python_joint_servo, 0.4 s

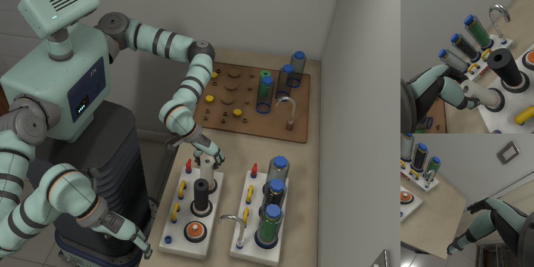R joints 39 74 10 110 114 -123 68, 471 -404 1127, 0 0 -100, 100 0 0, 81, tips 13 -10 103, 18 89 104, 3 90 105. L joints 90 27 -72 97 89 -118 136, 509 -27 971, -2 1 -100, -98 -18 2, 36, tips 12 -14 105, 17 -62 106, 4 -63 105. Torso joints 242. Base. Camera 764 -700 1906, -26 62 -74, 93 38 0
right.servo_j([0.672, 1.291, 0.171, 1.916, 1.985, -2.146, 1.195])
right.gripper.move(0.081)
right.move_thumb(0.013, -0.010, 0.103)
right.move_index(0.018, 0.089, 0.104)
right.move_middle(0.003, 0.090, 0.105)
left.servo_j([1.567, 0.463, -1.249, 1.689, 1.559, -2.060, 2.366])
left.gripper.move(0.036)
left.move_thumb(0.012, -0.014, 0.105)
left.move_index(0.017, -0.062, 0.106)
left.move_middle(0.004, -0.063, 0.105)
torso.move(0.242)
base.move(0.000, 0.000, 0.000)

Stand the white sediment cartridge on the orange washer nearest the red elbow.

left.gripper.move(0.043)
left.move_thumb(0.012, -0.010, 0.105)
left.move_index(0.017, -0.065, 0.106)
left.move_middle(0.004, -0.067, 0.106)
